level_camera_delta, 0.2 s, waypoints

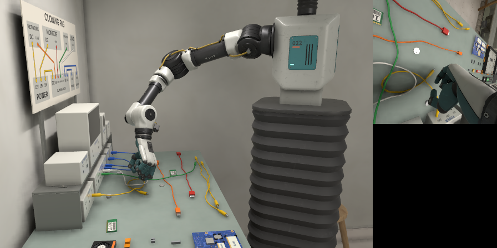R -185 407 1007, -59 80 -9, 73 49 -48, 7, tips 17 31 106, 18 63 108, 6 43 74, -10 40 66, -21 39 60. Base. Camera 470, 0 21 98, 100 0 0

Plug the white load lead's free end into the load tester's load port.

R483495529520479504501t500499499i501500500m500500500r500501499l500500500 B500499500
